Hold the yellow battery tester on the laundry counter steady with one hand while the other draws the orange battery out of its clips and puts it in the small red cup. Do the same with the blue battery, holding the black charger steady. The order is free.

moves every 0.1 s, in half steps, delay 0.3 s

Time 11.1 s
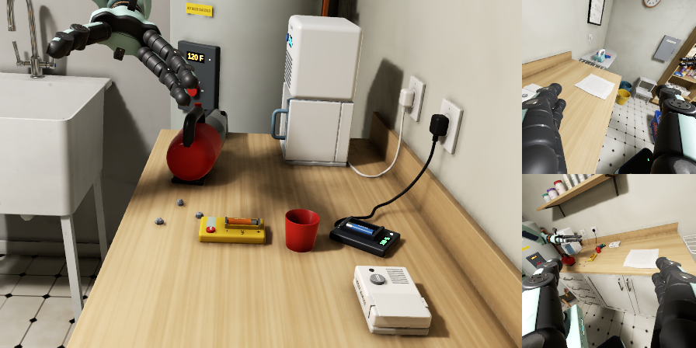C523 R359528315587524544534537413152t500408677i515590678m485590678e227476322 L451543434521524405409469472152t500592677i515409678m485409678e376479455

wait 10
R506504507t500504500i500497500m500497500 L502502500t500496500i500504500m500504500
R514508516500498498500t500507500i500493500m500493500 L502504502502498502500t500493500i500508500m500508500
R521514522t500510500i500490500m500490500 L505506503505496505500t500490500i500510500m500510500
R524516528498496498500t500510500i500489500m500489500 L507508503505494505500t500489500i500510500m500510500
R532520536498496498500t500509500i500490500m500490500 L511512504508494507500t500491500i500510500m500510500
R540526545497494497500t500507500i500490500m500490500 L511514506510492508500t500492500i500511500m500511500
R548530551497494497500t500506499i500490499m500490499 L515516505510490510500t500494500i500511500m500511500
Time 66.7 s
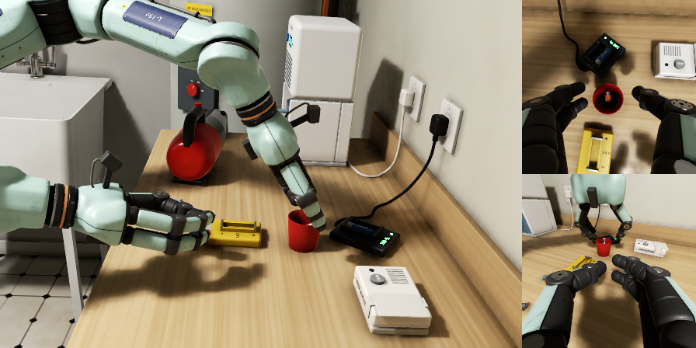C523 R478597424591525534535500406008t500484677i515514678m485515678e340532396 L522598445550586509517500402078t500551677i515451678m485451678e411530484

L500522500
L500528500
L500530498
L500528498
L500524500
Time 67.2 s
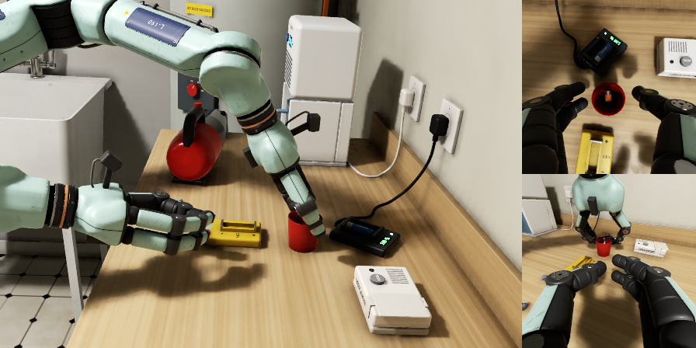C523 R478597424591525534535500406008t500484677i515514678m485515678e340532396 L523602446549587509517500402078t500551677i515451678m485451678e412532484

L500518500
L498514498
hold
L500502500
hold
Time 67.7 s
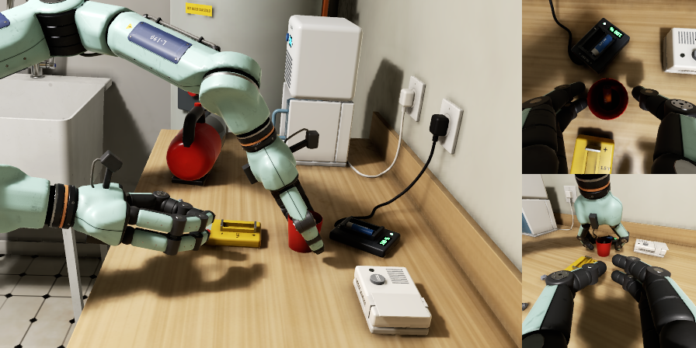C523 R478597424591525534535500406008t500484677i515514678m485515678e340532396 L523609446549586509517500402078t500551677i515451678m485451678e413535485

hold
L498498498i500502500m500502500
L498494498t500496499i500505497m500505497
L498494500t500492493i500509491m500509491
L498494500t500490488i500511486m500511486
Lt500489484i500510485m500510485
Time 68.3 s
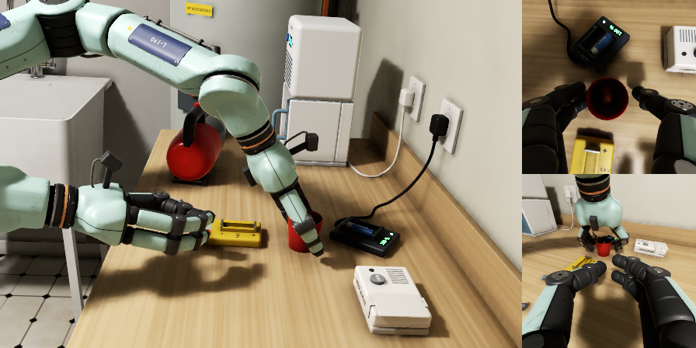C523 R478597424591525534535500406008t500484677i515514678m485515678e340532396 L522610445549586508517500402077t500551677i515451678m485451678e413535485

Lt500490487i500510490m500510490
Lt500492493i500504496m500504496
Lt500498504i500499500m500499500
Lt500503509i500501500m500500501
Lt500501508i500504499m500502500
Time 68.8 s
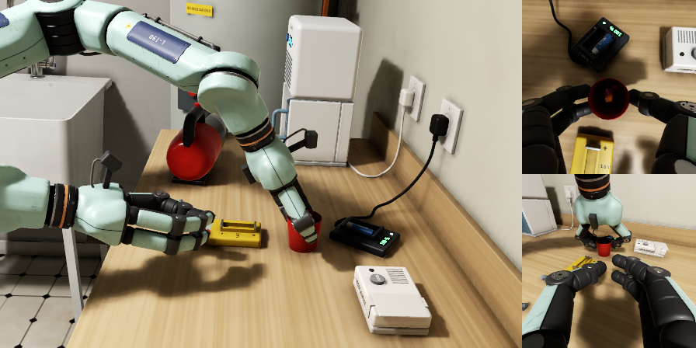C523 R478597424591525534535500406008t500484677i515514678m485515678e340532396 L522609445549586508517500402050t500538661i515465662m485466661e413535485

Lt500498504i500505499m500504499
L499494504t500495500
L496488511t500492493i500506498m500506498
L494484522t500492491m500505498e488496511
L491484533e483500518
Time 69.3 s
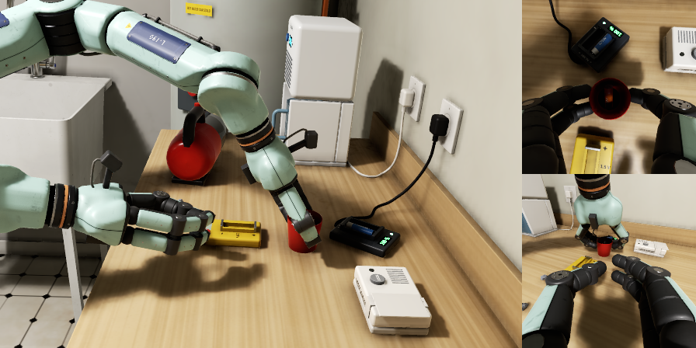C523 R478597424591525534535500406008t500484677i515514678m485515678e340532396 L522609445549586508517500402051t500540669i515466661m485467661e413535485

L490490547
L487496556
L486498560t500494498i500505499
L486500560
L488500558
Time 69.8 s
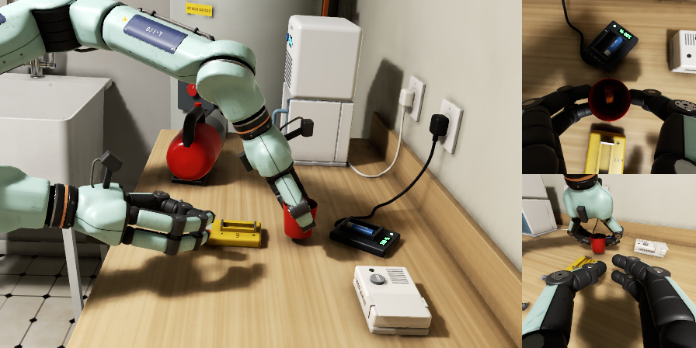C523 R478597424591525534535501406008t500484677i515514678m485515678e340532396 L521606453549587508517500402049t500538663i515466661m485468660e409534489

L487504554
L491508543
L492512530
L496512517e492514512
L496510511
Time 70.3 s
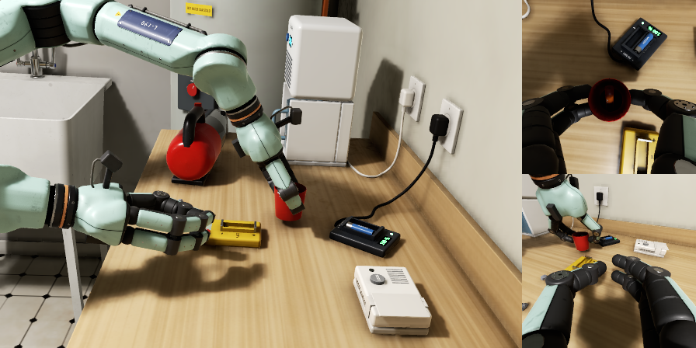C523 R478597424591525534535501406008t500484677i515514678m485515678e340532396 L517606468550586508517500402049t500539663i515466661m485468660e401534495

L497506505
hold
hold
hold
L500502500t500496499i500502500m500502500
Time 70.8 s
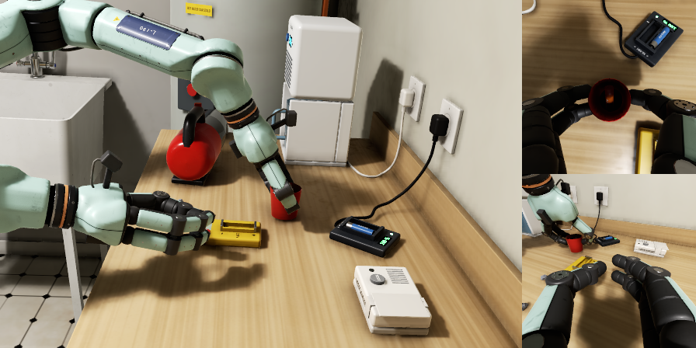C523 R478597424591525534535500406008t500484677i515514678m485515678e340532396 L516609473549587508517500402049t500539663i515466661m485468660e399536498

Lt500501500i500501500m500501500
L500502500t500501501i500500501m500499500
Li500499502
Lt500500501i500499503m500498500
L500498498t500500502i500498503
L500488498t500506507i500495507m500495505
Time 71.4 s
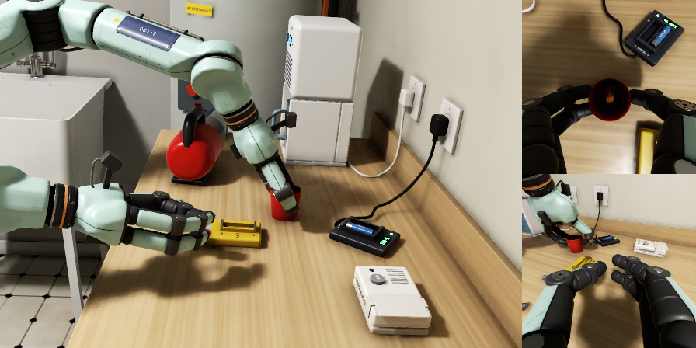C523 R478597424591525534535500406008t500484677i515514678m485515678e340532396 L516610473549587508517500402051t500541664i515466662m485468660e399536498

L500476500t500507511i500491512m500489514
L500460500t500509510i500494510m500488516
L502448498500498500500t500508506i500489508m500489511
L514446487502490500500t500509502i500488503m500489505
L528454476504480499500t500510500i500486502m500489502
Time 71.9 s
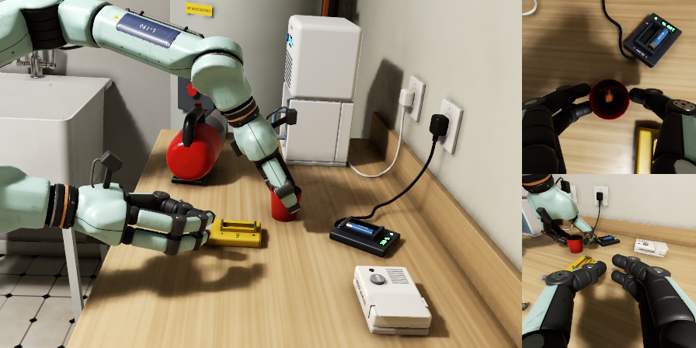C523 R478597424591525534535500406008t500484677i515514678m485515678e340532396 L516607473550586509517500402063t500546671i515460670m485462666e399535497

L540474467506472501500t500511500i500487501m500488501e555486443
L547490461506468499500t500511500i500488501m500488501e568500436
L550500459508466498500t500511500i500488500m500488500e570506428
L551500460508466498500t500511500i500489500m500488500e571510421
L550500459507466496500t500507500e570516416
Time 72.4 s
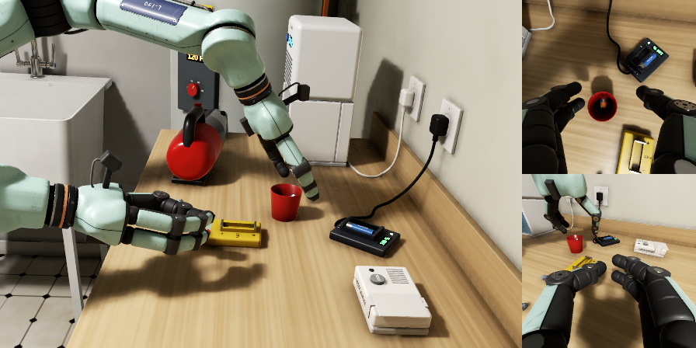C523 R478597424591525534535500406008t500484677i515514678m485515678e340532396 L521596469548586517530502405095t500560677i515442678m485443678e405528489

L550504459507466496500e571530411
L550514459506468499500e570544407
L550524459504470499500e567550400
L545528464502474500500
L540528467502478500500
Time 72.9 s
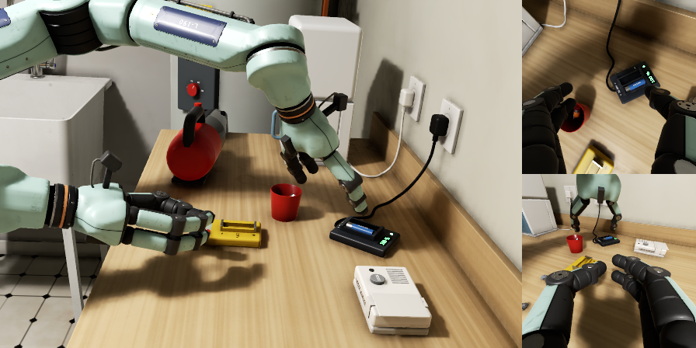C523 R478597424591525534535500406008t500484677i515514678m485515678e340532396 L535596459541584536558506419122t500573677i515428679m485428678e424532468

L531522475502482498500
L522518481502488498500
L512510491502494500500
L505504497
hold
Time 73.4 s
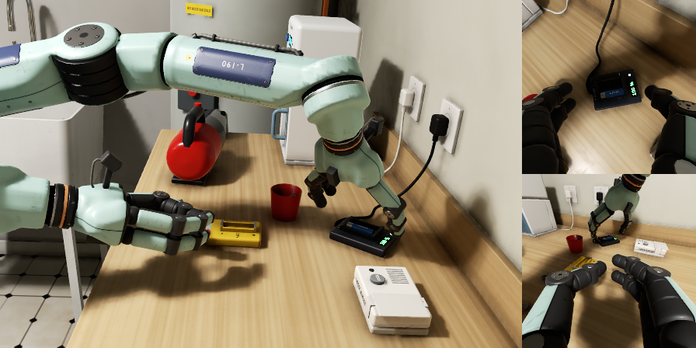C523 R478597424591525534535501406008t500484677i515514678m485515678e340532396 L546602450531584545575507435123t500573677i515428679m485428678e438545442

hold
L502508502
L505518503
L505528503500498500500
L505532503
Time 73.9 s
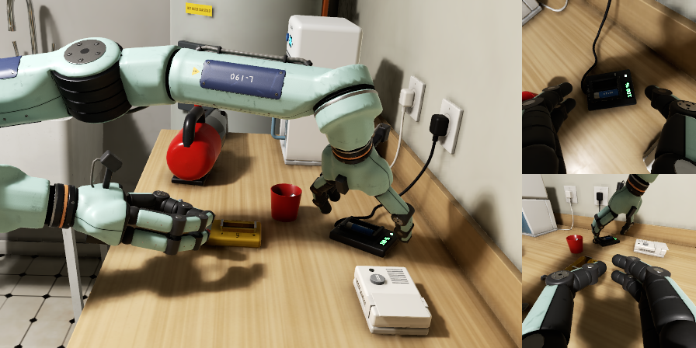C523 R478597424591525534535500406008t500484677i515514678m485515678e340532397 L548603449530583547577507437123t500573677i515428679m485428678e440548436

L504528501
L502520500
L500510500
hold
hold
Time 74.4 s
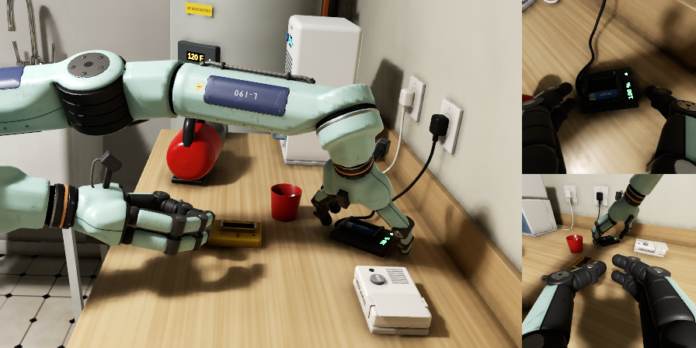C523 R478597424591525534535501406008t500484677i515514678m485515678e340532396 L549610450530583547578507437123t500573677i515428679m485428678e441553434

hold
Lt500496500i500502500m500503500
L500498500t500492500i500506500m500506500
Lt500489500i500509500m500509500
Lt500490500i500511500m500511500
Li500511500m500511500
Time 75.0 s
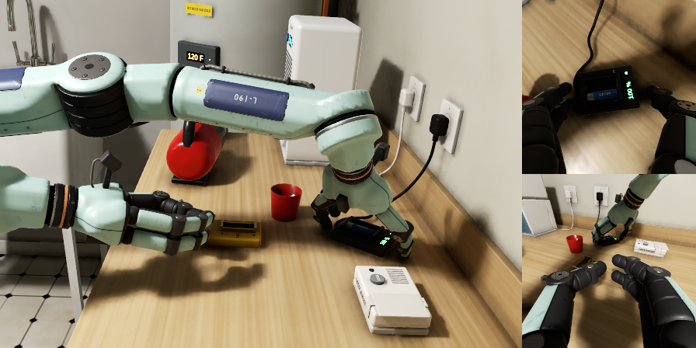C523 R478597424591525534535501406008t500484677i515514678m485515678e340532396 L549612450530583547578507437123t500573677i515428679m485428678e441554434

Lt500496500i500510500m500499500
Lt500508500i500504500
Li500504500
Lt500498500m500506500
Lt500488500i500507499m500512500
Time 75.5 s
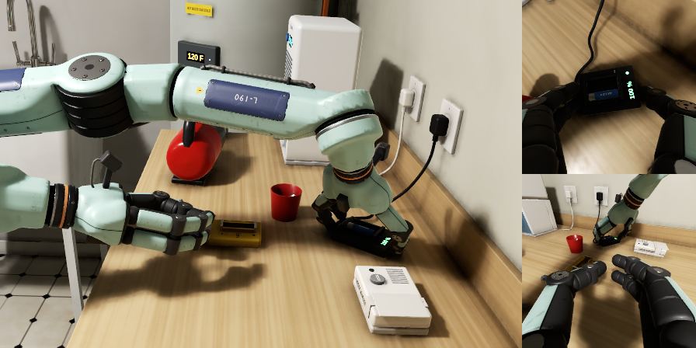C523 R478597424591525534535500406008t500484677i515514678m485515678e340532396 L549612450530583547578507437099t500562677i515442678m485438678e441554434

L498498498500504500500t500495500i500501500m500501500
L495498497500510500500t500499500m500500499
L491498498500516500500t500494500i500503500m500505500
L487500497500520500500t500488499i500508499m500510500
L485498497500526500500t500484499i500511499m500512500e475478575
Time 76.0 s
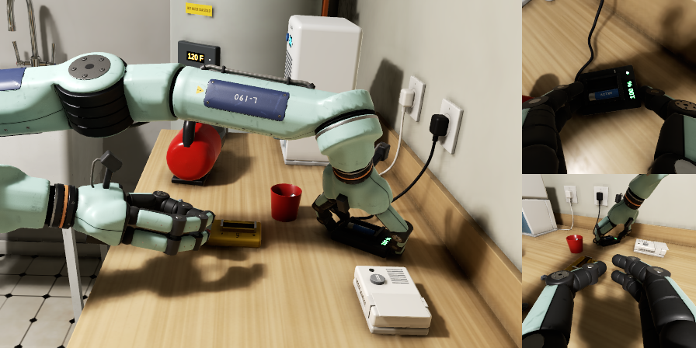C523 R478597424591525534535501406008t500484677i515514678m485515678e340532396 L549612450530583547577507437096t500562677i515448678m485439678e441553435

L483498496498532500500m500512500
L481498496498536500500t500484499i500512499m500515500
L481498496498536500500t500484500
L480498494498536500500
L483498496498538500500
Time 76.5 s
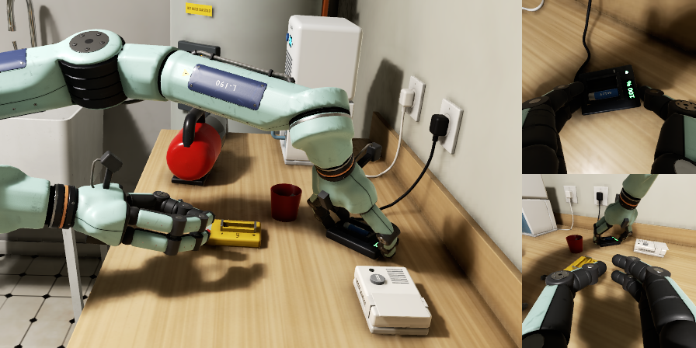C523 R478597424591525534535501406008t500484677i515514678m485515678e340532396 L546612449540583540562508422094t500560676i515448678m485439678e435547452

L481500496500538500500
L481498496500538500500e469500556
L481498496498536500500
L481500498498536500500
L483500496498538500500
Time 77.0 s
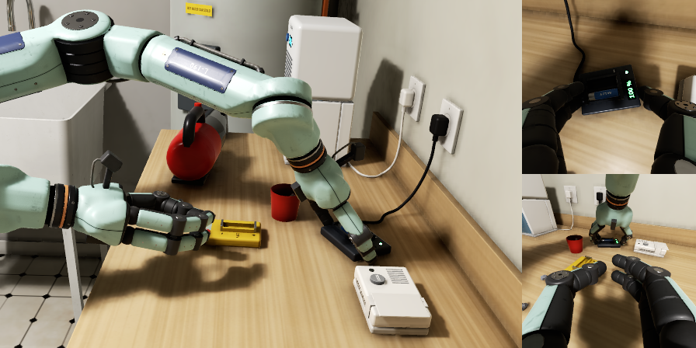C523 R478597424591525534535500406008t500484677i515514678m485515678e340532396 L541612447551583524532508406094t500560677i515449678m485439678e427542469

L482498494498538500500
L481500496498536500500
L481500496500536500500
L483498496500538500500e480518531
L483498496498538500500e480524531
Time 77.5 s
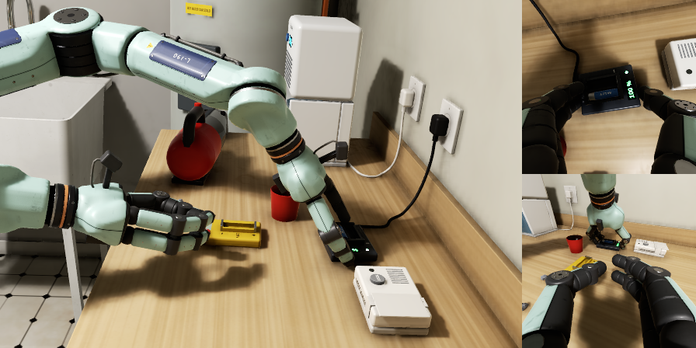C523 R478597424591525534535500406008t500484677i515514678m485515678e340532396 L537611446556583505498508400094t500560677i515449678m485439678e419543481

L481500498498536500500e483520526
L481498498500536500500e486520521
L481500496500538500500
L483500496498538500500
L483498496498538500500
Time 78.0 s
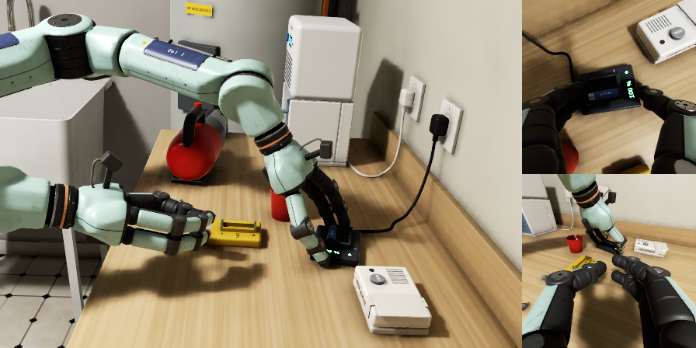C523 R478597424591525534535500406008t500484677i515514678m485515678e340532396 L532611445554583486465508407094t500560677i515449678m485439678e413547490

L481500496500538502500
L481500496500538502500
L481498496500538500500
L481500496500536500500
L481500496500536502500
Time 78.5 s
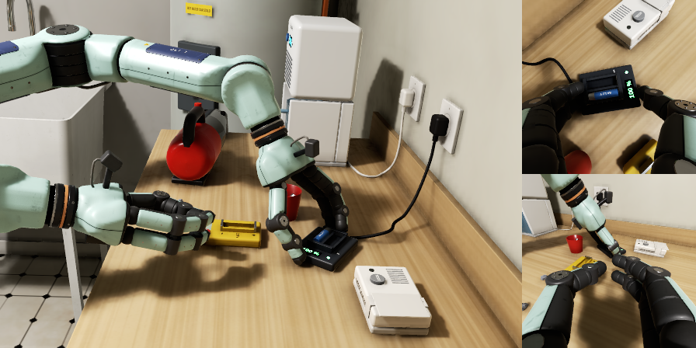C523 R478597424591525534535501406008t500484677i515514678m485515678e340532396 L527611443546583469435508424094t500560677i515449678m485439678e410552493

L482498494500536502500e516516488
L482498494500536500500
L485500497500530500500
L487500499500524502500
L491500496500518502500
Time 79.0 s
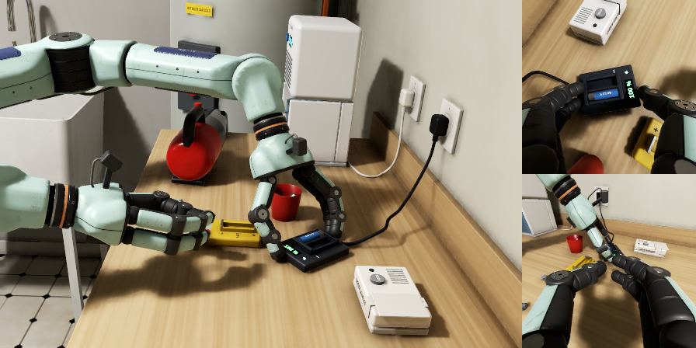C523 R478597424591525534535501406008t500484677i515514678m485515678e340532396 L522611442534583455414508450094t500560677i515449678m485439678e412555493

L493498495500514500500
hold
hold
L498500498
hold
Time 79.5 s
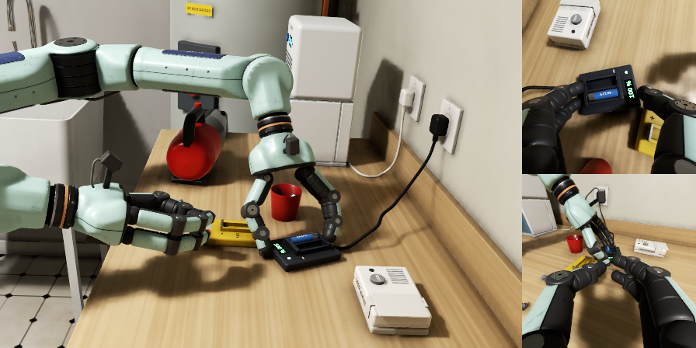C523 R478597424591525534535500406008t500484677i515514678m485515678e340532396 L519611441524583449406508468094t500560677i515449678m485439678e414557490

hold
L495498497
L492498493
L491498494
L490500492
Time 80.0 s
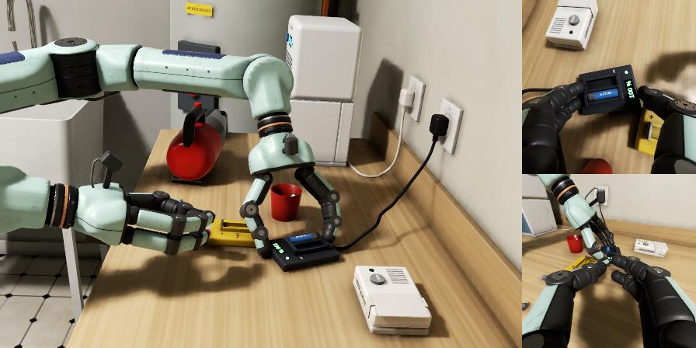C523 R478597424591525534535500406008t500484677i515514678m485515678e340532396 L519611441524583449405508469094t500560677i515449678m485439678e414557490

L491500494
L491498494
L492498493
hold
hold
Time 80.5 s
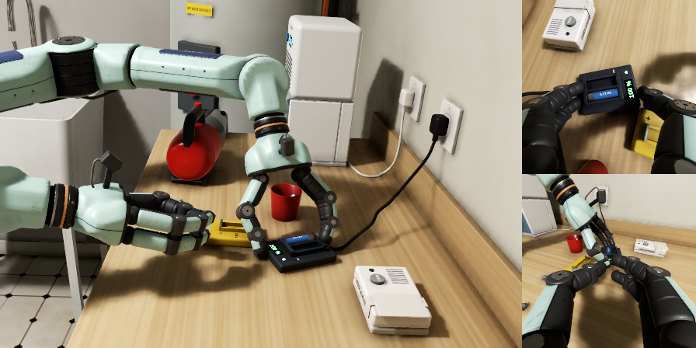C523 R478597424591525534535500406008t500484677i515514678m485515678e340532396 L517611440524583449405508469094t500560677i515449678m485439678e413556492

hold
R500498500
R500496500e498502500 L497498497e505506495
Re496504499 Le505510495
Re495506495 Le503510493
Re494508493 Le502510491
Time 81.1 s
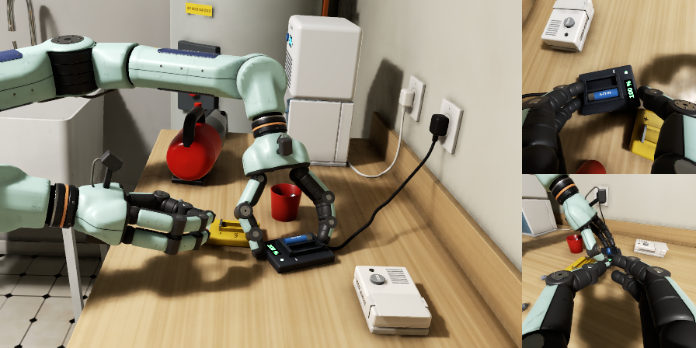C523 R478597424591525534535501406008t500484677i515514678m485515678e340532396 L516611440524583449405508469094t500560677i515449678m485439678e412556492

Re494510491 Le502516491
Re492510490 Le504516491
Re492512490 Le504518491
Re494512489 Le504518491
Re494512489 Le504514489
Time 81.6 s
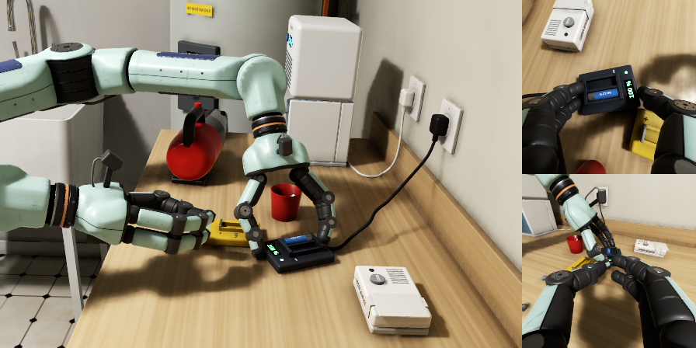C523 R478597424591524534535500406008t500484677i515514678m485515678e339535395 L516611440524583449405508469094t500560677i515449678m485439678e412559492

Re494510489 Le504512489
R498500498e496510493 L498500498e504510491
R500500498e497506495 Le503506493
Re500504498
hold
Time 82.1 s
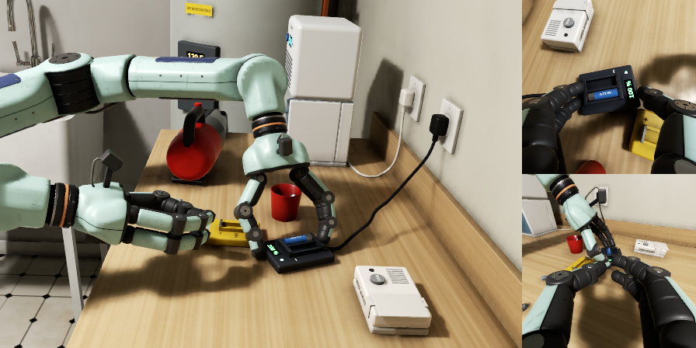C523 R478597424591525534535501406008t500484677i515514678m485515678e337538392 L516611440524583449405508469094t500560677i515449678m485439678e412564490

hold
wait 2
Rt500512501i500499502m500498502
Rt500532498i500498506m500497506
Rt500553487i500497508m500497508
Rt500552481i500499508m500499508
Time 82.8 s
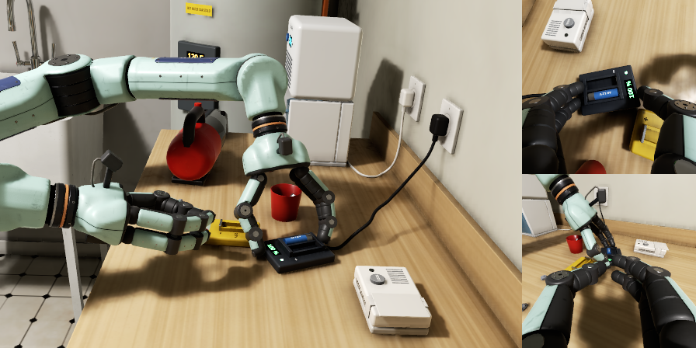C523 R478597424591525534535500406008t500484677i515514678m485515678e336539392 L516611440524583449405508469094t500560677i515449678m485439678e412564489

Rt500539480i500495504m500495504
Rt500529482
Rt500524483m500487499
Rt500523483i500487499m500487499
R500500500t500521484i500487499m500489499
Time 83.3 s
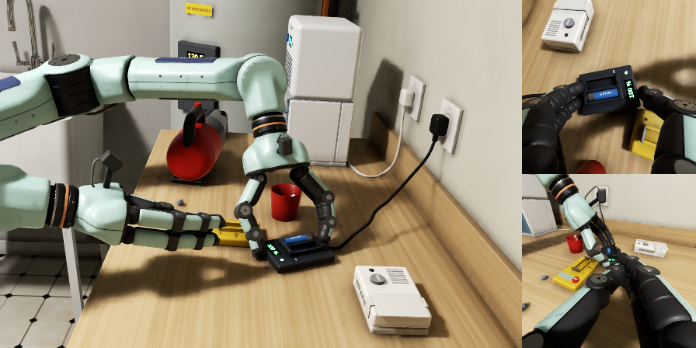C523 R478597424591525534535500406000t500521676i515526691m485526691e336539392 L516611440524583449405508469094t500560677i515449678m485439678e412564489

R509502502502500500500t500523482i500489499m500490499
R522506506504498499500t500524481i500486498m500487498
R537510510506496499500i500488498m500487498
R550512514510494498500t500526479i500487498m500486498
R557516517512492497500t500525480i500489499m500490499
